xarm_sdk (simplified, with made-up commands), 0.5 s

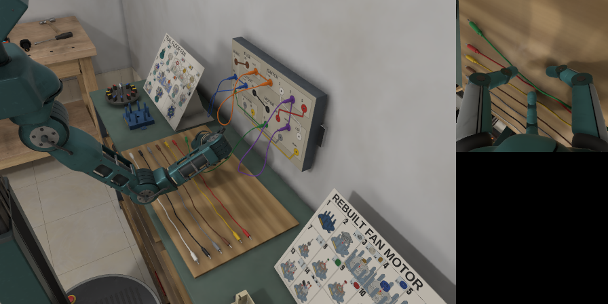R 529 98 890, -1 41 -91, -7 -91 -41, 56, tips 0 -36 153, 31 18 152, -32 18 153. Base. Camera 121 -834 1766, 38 67 -63, 88 -48 2
arm.set_servo_cartesian([528.5, 97.6, 890.0, -155.9, 2.0, -3.7])
arm.set_gripper_position(324)
arm.move_thumb(0.0, -36.5, 152.9)
arm.move_index(31.5, 18.2, 152.5)
arm.move_middle(-31.8, 18.3, 152.8)
base.move(0.0, 0.0, 0.0)

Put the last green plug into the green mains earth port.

arm.set_servo_cartesian([536.2, 100.1, 890.1, -155.9, 1.9, -3.7])
arm.set_gripper_position(325)
arm.move_thumb(0.0, -36.3, 152.8)
arm.move_index(32.2, 18.3, 152.3)
arm.move_middle(-32.2, 18.1, 152.8)
base.move(0.2, 0.0, 0.0)
